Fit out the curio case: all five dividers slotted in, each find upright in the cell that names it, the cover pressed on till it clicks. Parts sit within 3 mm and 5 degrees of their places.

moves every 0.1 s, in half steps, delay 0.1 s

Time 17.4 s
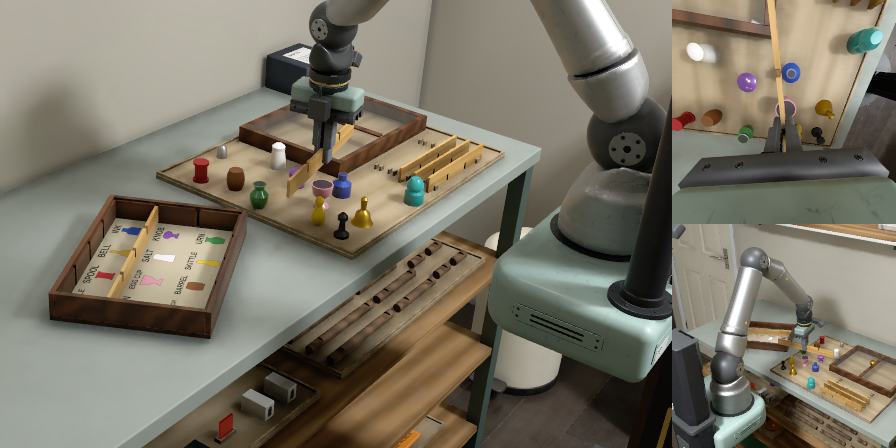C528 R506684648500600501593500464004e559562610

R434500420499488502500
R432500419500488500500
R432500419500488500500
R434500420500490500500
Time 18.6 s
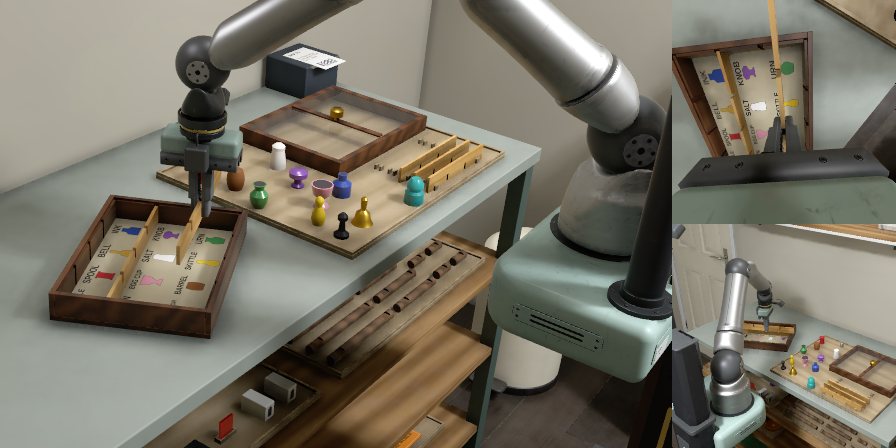C528 R461685595500600500599500490004e538580589

R481526477
R492518490
hold
R500502500
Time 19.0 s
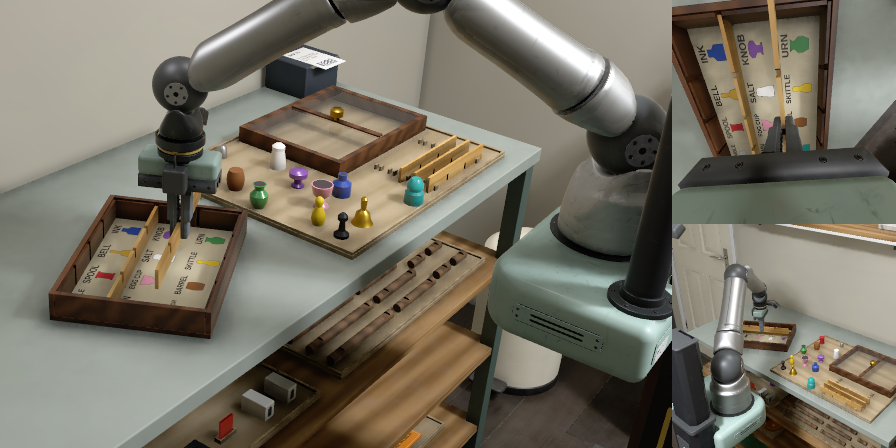C528 R456690588500600500600499491004e534586586

hold
hold
hold
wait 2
R499514502502500501500
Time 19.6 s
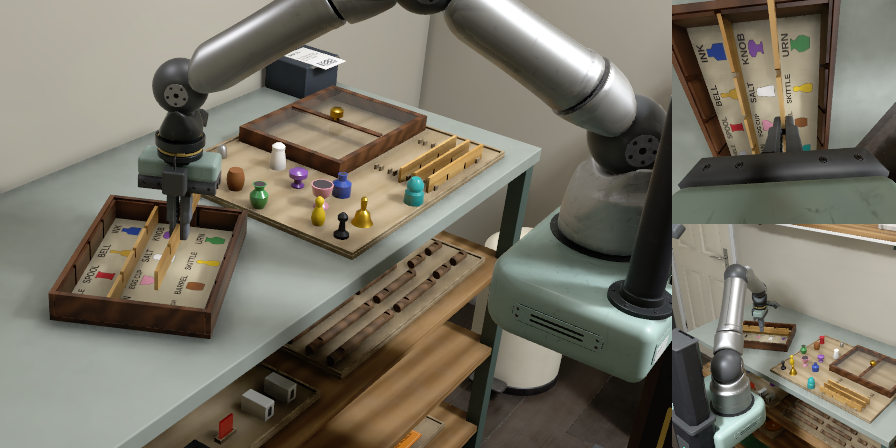C528 R456690588500600500600500491004e534586586

R499528502
R499532502
R497526501
R500522500
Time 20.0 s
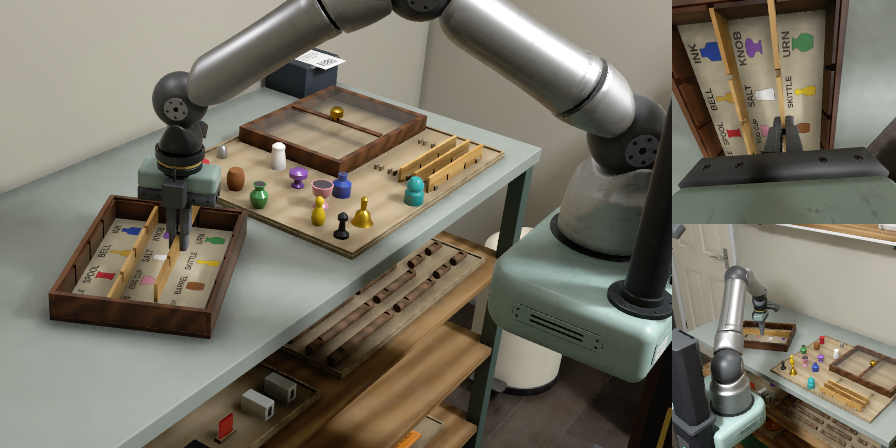C528 R456696589500600501600500491004e533589585

R500524500499500502500
R500524500
R500522500
R500520500
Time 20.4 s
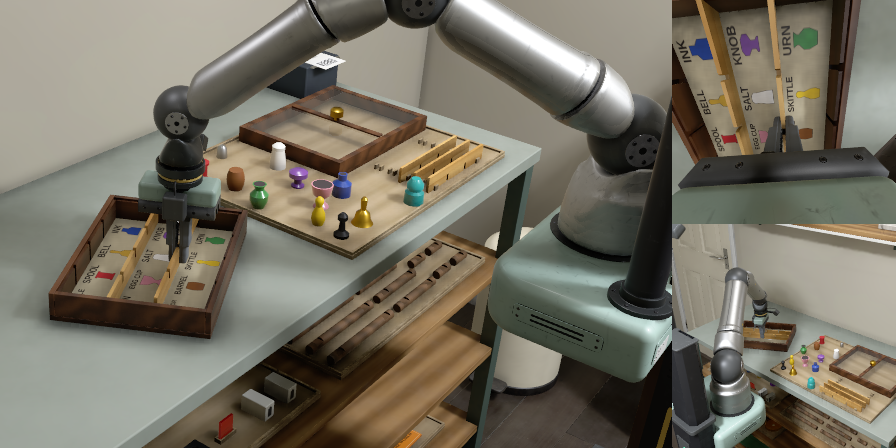C528 R456701589499600500600501491004e531591585

R499518502
hold
R500504500
hold
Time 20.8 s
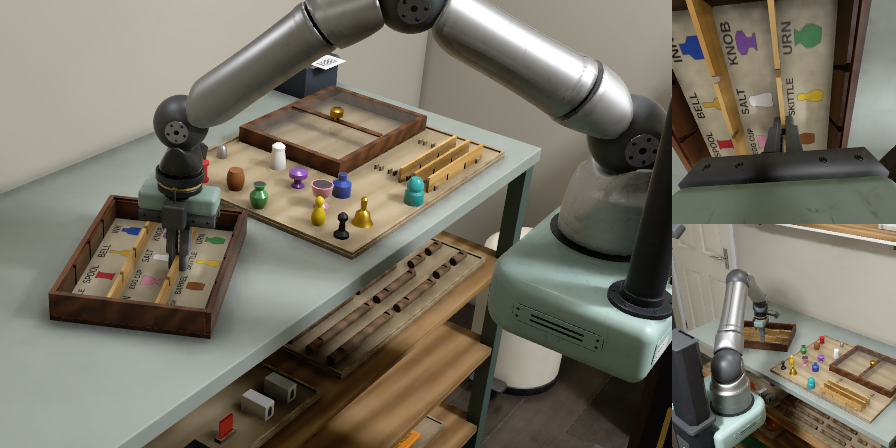C528 R456704589499600500600501491004e530593585

hold
R500502500501500498514
hold
R500500500502500501500
R500498500
